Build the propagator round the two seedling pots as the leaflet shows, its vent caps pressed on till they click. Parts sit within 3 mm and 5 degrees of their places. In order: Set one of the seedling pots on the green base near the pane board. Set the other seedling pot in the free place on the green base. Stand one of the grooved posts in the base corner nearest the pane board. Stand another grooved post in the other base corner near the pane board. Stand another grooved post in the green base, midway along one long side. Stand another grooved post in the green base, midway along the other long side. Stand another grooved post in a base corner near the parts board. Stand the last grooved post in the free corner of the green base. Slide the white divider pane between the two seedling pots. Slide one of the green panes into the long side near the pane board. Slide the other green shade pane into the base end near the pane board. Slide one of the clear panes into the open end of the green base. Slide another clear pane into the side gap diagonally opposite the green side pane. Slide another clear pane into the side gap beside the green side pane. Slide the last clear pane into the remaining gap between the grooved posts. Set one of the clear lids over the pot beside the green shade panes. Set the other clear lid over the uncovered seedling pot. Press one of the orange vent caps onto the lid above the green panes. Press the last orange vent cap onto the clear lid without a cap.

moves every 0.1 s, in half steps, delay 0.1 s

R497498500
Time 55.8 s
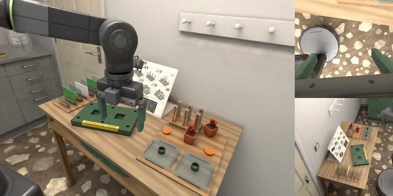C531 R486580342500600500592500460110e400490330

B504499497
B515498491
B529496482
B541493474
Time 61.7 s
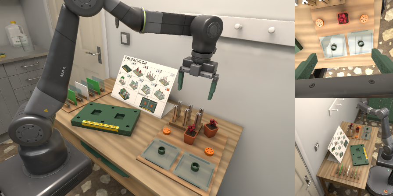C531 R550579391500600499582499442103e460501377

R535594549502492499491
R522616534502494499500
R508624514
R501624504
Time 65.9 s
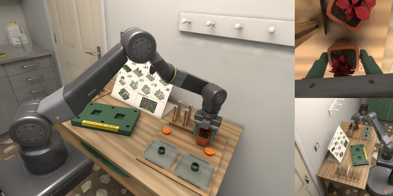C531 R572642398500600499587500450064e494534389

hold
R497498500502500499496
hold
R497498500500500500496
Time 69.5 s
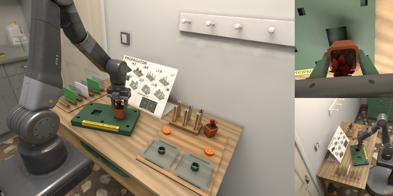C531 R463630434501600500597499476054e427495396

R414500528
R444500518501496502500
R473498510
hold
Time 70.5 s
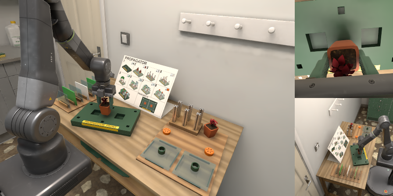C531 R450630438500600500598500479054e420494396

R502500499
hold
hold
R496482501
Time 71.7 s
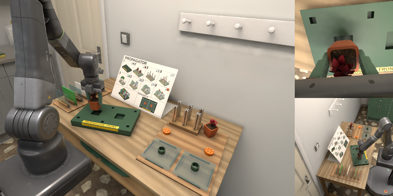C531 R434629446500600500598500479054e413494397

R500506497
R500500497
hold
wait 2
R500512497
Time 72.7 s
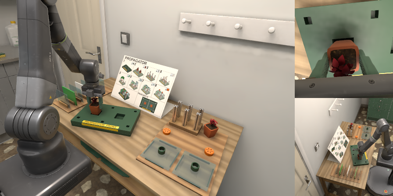C531 R434636446500600500598500479054e414497404

R500516497500500500500
R500506497
hold
hold
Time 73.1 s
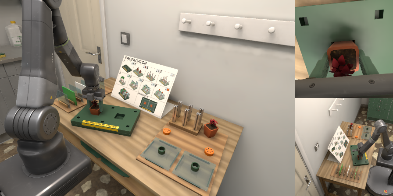C531 R434640446500600500598500479054e414499408

R502502499500500500518
hold
hold
hold
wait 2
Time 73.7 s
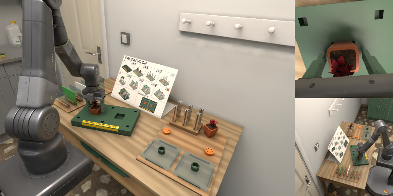C531 R434640446500600500598500479072e414499409

R499488498
R499470498
R500452497
R500438497
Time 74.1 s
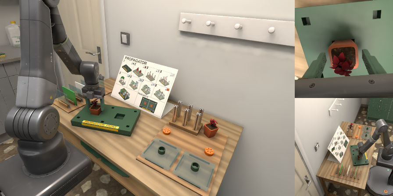C531 R434636446500600500598500479072e414498406

R512424496500506500500
R534412492500516500500
R567420486500530500500
R599446480500546500500
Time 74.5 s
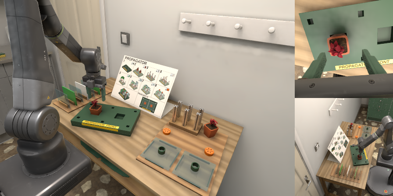C531 R439619445500600500595500470072e414492390

R618472476500556500500
R626486475500558500500
R627492474499558498500
R629494473499560498500
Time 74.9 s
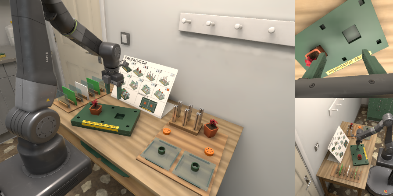C531 R465613439500600501575501434072e421491386

R629494473499560498500
R627494474499560498500
R627494474499560498500
R626496473500560500500
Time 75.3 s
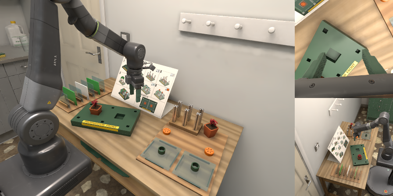C531 R493611434500600500539500408072e433494390

R626496473500558500500
R627494474499558498500
R626492475499560498500
R624492474500560497500
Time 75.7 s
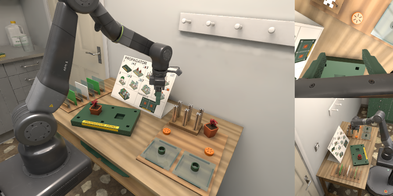C531 R521609428499600500495500400072e449500393

R623494472500558497500
R622494473499558498500
R623492475500558500500
R624492477500558500500
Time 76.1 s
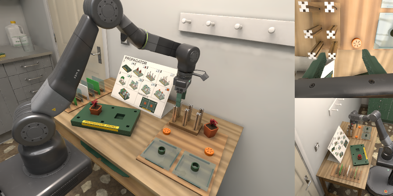C531 R549608422499600500451499413072e466510394

R623500475500558497500
R620512474500558497500
R607534477499552498500
R589562482499540498500
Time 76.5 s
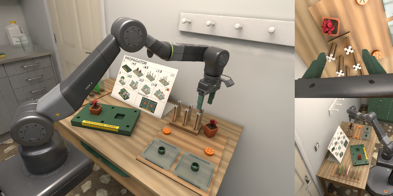C531 R579611416499600500416499446072e491533395

R559570489500526497500
R526558496500514497500
R504534499
R497514500
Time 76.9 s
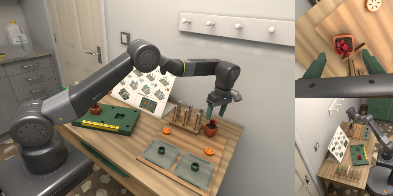C531 R587624414499600500409499458072e498545396

hold
hold
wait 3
R496496501
hold
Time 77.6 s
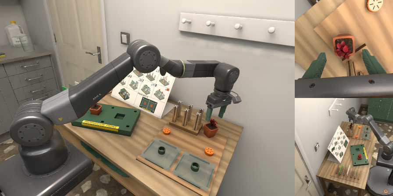C531 R587625414500600500409500458072e498545396

R496496501
hold
hold
R496518498
R496540498
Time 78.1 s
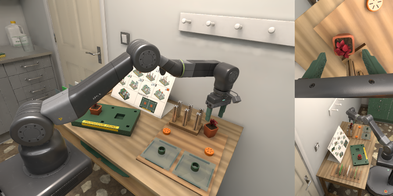C531 R587625415500600500409500457072e498545396

R498556497
R499562498
R497554500
R496542501
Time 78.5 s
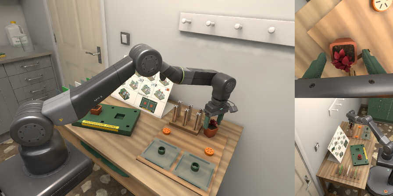C531 R587638414500600500409500457072e500549397

R497522500
hold
hold
R497496500500500500496
hold
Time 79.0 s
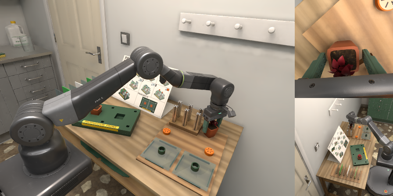C531 R587642414500600500409500457072e501551397

hold
hold
R497498500502500499496
hold
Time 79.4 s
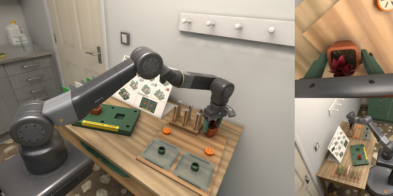C531 R587642414500600500409500457064e501551397

R496498498500500500496
hold
R497498500500500500496
hold
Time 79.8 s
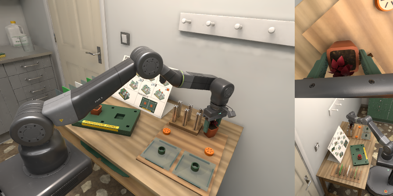C531 R587642414500600500409500457060e501551397

R497496500500500500496
hold
R497498500500500500496
hold
hold
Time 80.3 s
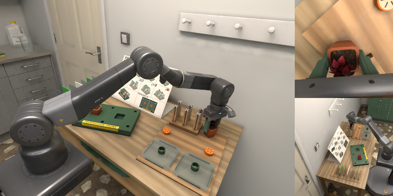C531 R587642414500600500409500457054e501551397

R497472500
R497446500
R496418501499498498500
R491404501
R488396501500498500500
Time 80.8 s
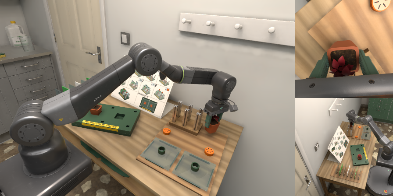C531 R587632414500600500410500457054e499547396

R490400500
R491418501
R494442502
R496472501500498500500
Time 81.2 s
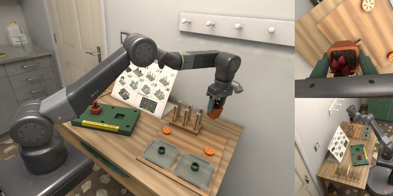C531 R585610415500600500410500456054e495539395

R497490500
hold
hold
R480482503500498500500
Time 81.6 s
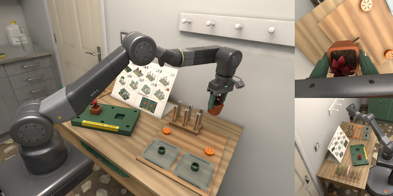C531 R585608415500600500411500455054e494538395

R458470506500492500500
R423470514500484500500
R394482521500478500500
R377492525500474500500
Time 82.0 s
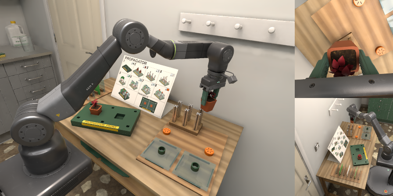C531 R573604417500600500415500448054e487528395

R372498524500472500500
R370504525500472500500
R370504525501472502500
R372504524500472503500
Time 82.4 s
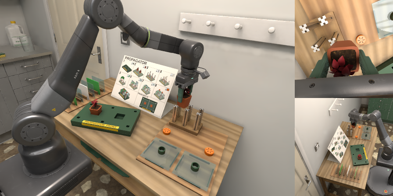C531 R545604423501600500428501431054e467510394

R372504524498472501500
R370506525500472500500
R369504524501472502500
R370504523501472502500
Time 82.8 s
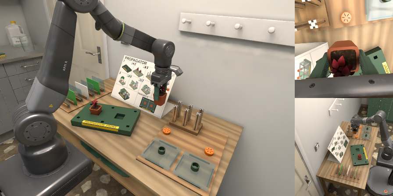C531 R517606429501600500444500417054e449500392

R372506524500472500500
R373508526498472501500
R374512525500472503500
R378524522501474502500
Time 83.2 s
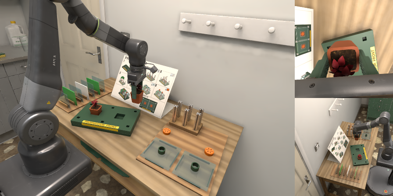C531 R489607434501600499464500407054e433494388

R389542521501476502500
R425572515501484502500
R463594507501492502500
R487584502
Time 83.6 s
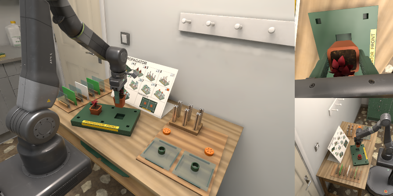C531 R469620438500600500478500402054e425493390

R497558500500500500500
R500526500
R499506498
hold
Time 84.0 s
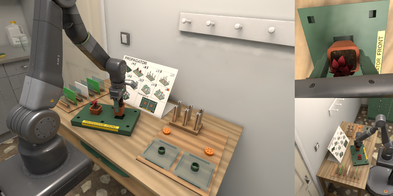C531 R468631438500600500479500402054e430497400

hold
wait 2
R502500499
R503500498
hold
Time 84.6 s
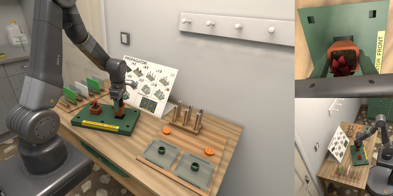C531 R468631438500600500479500402054e430497400

hold
hold
R499512498
R499528498
R499534498
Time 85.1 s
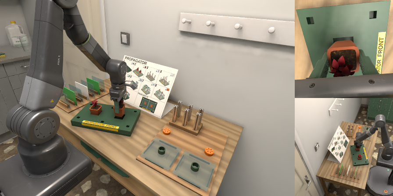C531 R468633438500600500479500402054e431497401

R499532498
R499526498
R499516498
R500506497
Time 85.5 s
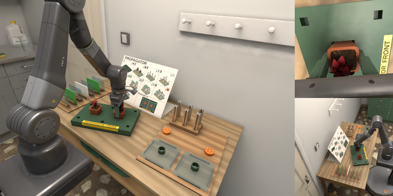C531 R468640438500600500479500402054e434501406

hold
R499500498
hold
R499500498500500500518
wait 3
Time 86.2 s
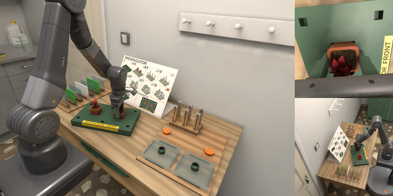C531 R468640438500600500479500402054e434501407

hold
hold
R499496498
R499478498
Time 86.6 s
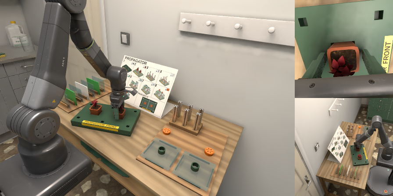C531 R468640438500600500479500402072e434501407

R499458498
R499442498
R504430499500498500496
R532418496500484500500
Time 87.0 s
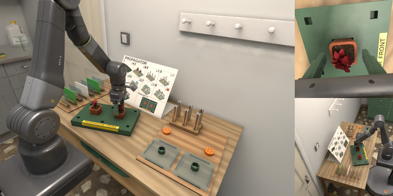C531 R468632438500600500479500402072e431498401

R564414496500470500500
R594426493500456500500
R614444494500446500496
R624456494500442500500
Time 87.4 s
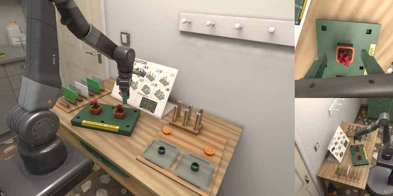C531 R481615437500600500500500400068e430494391

R626462493499440498496
R627462491499440498500
R626464493499440498496
R626472493499438498500
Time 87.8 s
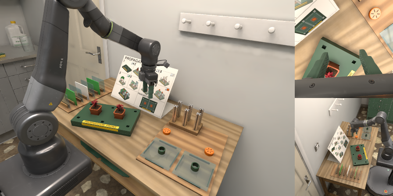C531 R509606436499600500543500410062e443498393

R624486494500438500496
R611520493502446499500
R590552494500456497496
R551560495500474497500
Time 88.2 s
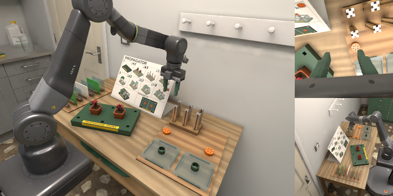C531 R536604434499600500578501438054e460508398

R516550498500490497496
R500526500
R496508501500500500497
R496500501500500500500
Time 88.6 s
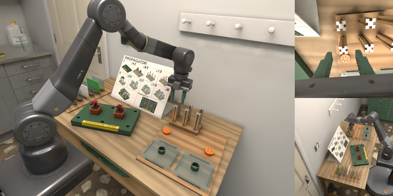C531 R543615434500600500585500448046e468514401

hold
R497500500
R497518500
R498538497
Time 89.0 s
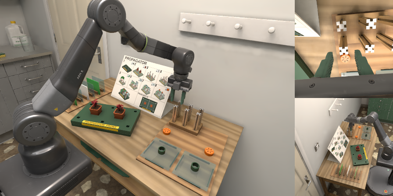C531 R543615434500600500585500448043e468514401

R498554497500502500500
R497560500
R497554500
R497540500
